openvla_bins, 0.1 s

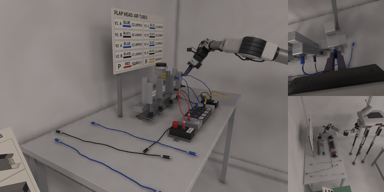R 276 -146 1326, -48 71 51, 52 -24 82, 10. Base. Camera 1300, 1 -96 -28

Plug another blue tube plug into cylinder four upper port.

127 128 129 128 128 128 0 128 128 128
